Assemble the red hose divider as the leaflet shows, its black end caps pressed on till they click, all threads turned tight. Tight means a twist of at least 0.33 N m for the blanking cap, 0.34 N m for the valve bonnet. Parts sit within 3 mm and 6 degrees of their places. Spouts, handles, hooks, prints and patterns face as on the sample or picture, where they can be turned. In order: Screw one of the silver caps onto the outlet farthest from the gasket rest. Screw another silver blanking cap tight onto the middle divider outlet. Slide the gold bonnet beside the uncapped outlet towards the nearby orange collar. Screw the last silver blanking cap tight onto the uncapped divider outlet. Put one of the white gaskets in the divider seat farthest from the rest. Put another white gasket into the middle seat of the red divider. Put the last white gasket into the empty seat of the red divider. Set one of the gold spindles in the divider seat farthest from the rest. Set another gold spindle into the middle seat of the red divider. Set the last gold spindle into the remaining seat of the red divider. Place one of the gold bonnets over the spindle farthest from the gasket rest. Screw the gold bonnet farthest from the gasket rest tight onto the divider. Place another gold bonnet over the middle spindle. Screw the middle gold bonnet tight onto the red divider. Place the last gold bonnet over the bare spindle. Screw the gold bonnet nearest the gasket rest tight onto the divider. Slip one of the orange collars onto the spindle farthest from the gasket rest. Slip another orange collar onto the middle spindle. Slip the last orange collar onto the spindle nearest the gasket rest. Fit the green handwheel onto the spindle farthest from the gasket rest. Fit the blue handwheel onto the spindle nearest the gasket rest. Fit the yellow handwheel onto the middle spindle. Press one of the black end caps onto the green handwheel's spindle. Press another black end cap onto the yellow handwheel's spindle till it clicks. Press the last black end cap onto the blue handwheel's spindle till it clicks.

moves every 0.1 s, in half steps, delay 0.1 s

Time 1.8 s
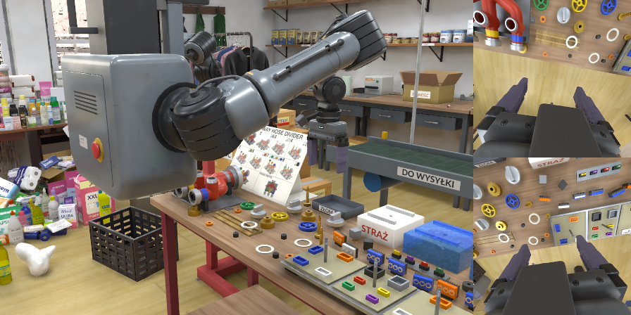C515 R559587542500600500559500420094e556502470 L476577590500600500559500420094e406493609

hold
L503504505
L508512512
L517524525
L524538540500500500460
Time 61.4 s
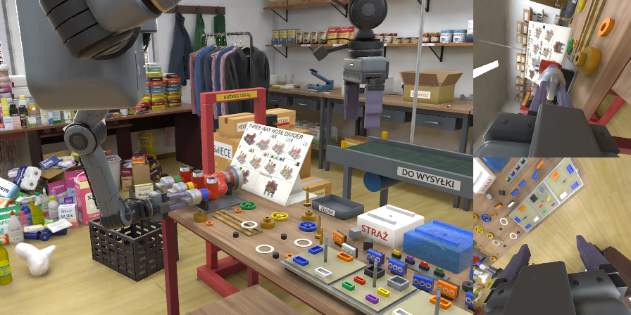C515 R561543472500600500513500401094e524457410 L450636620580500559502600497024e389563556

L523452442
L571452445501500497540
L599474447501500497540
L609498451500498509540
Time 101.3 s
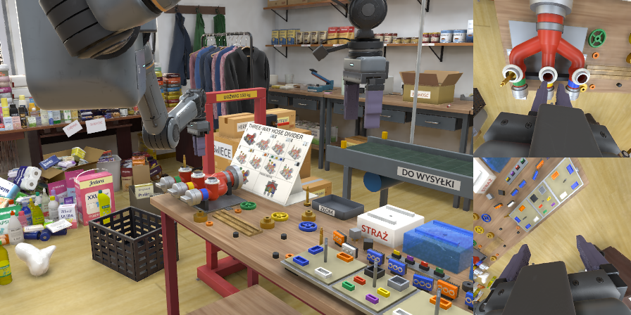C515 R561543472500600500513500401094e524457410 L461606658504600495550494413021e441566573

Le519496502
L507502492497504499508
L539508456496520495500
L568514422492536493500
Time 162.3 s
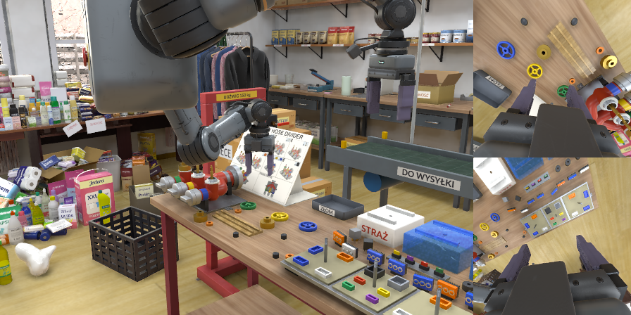C515 R582543492500600500534500406094e558457424 L518611605500600500405500530063e471569538

L536594464
L515602486
L503592496
L498570501
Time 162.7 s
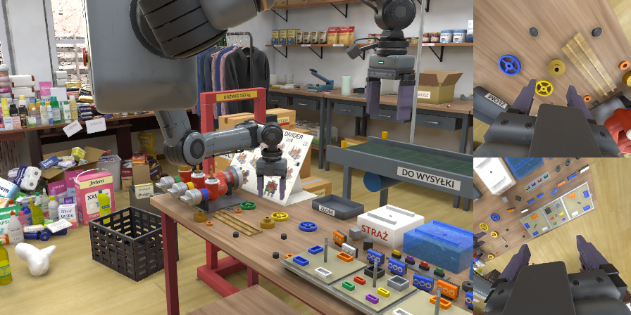C515 R581543492500600500534500406094e558457423 L525631598499600500405499530063e462571544

L497544504
L498522505
hold
hold
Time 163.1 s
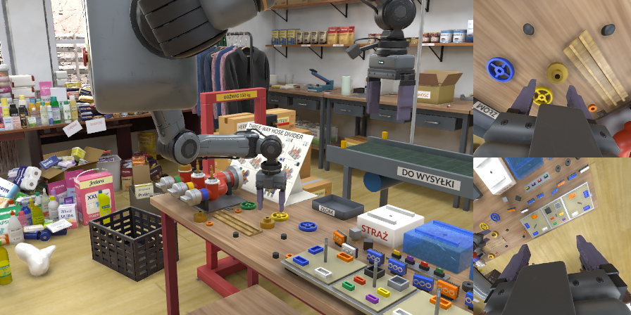C515 R581543492500600500534500406094e558457423 L525639598500600499405500530063e456571551

hold
L494500492502502499500
L488504486502506499500
L485522483500506500500
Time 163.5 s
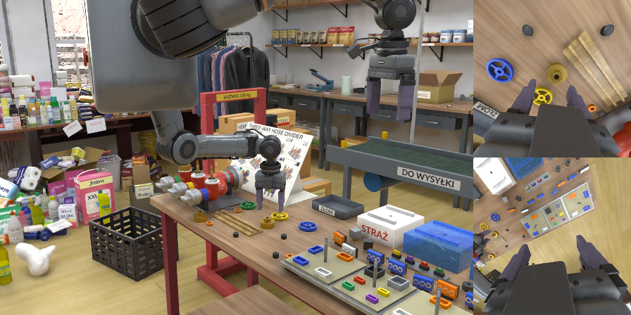C515 R582543492500600500534500406094e558457423 L524639597500600500405500531063e455571550

L487538486500506500500
L492544493
L496542497
L501532502
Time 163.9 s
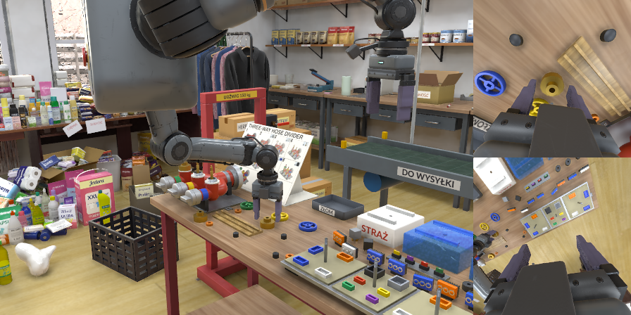C515 R581543492500600500534500406094e558457423 L522648594500600500406500535063e451571552

L501520502500500500460
L500510500500500500460
L500504500500500500460
hold
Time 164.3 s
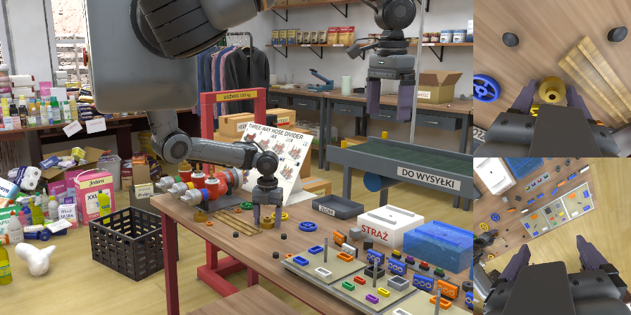C515 R581543492500600500534500406094e558457423 L522652594500600500406500535063e450570555

hold
L500498500500500500460
L500498500500500500490
L500500500500500500490
L500500500500500500490
hold
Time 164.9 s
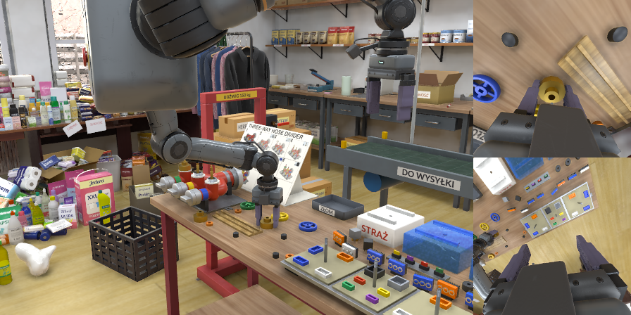C515 R581543492500600500534500406094e558457423 L522652595500600500406500535049e450570555

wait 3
L500486500
L500470500500494500500
L501456502500466500500
L500448500500436500500
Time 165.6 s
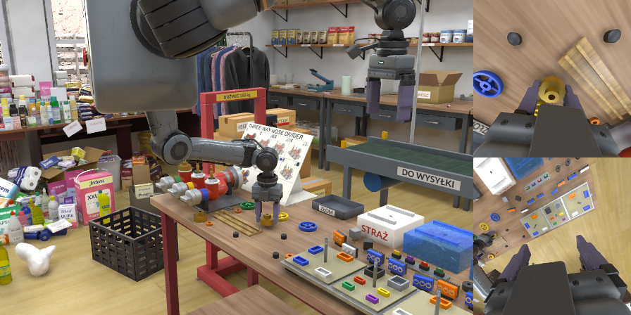C515 R581543492500600500534500406094e558457423 L522647595500600500404500529049e450571553

L498450501500414500500
L495456504500402500500
L491460509500398500500
L489462510500398500500
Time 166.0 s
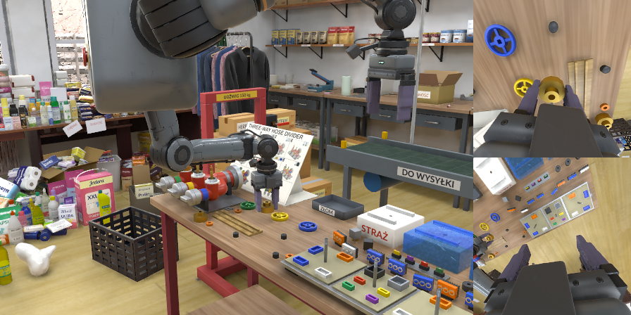C515 R581543492500600500534500406094e558457423 L521637595501600500407501462049e452573542

L486462513500398500500
L484464517501398502500
L481468520501398502500
L477472522500398500500
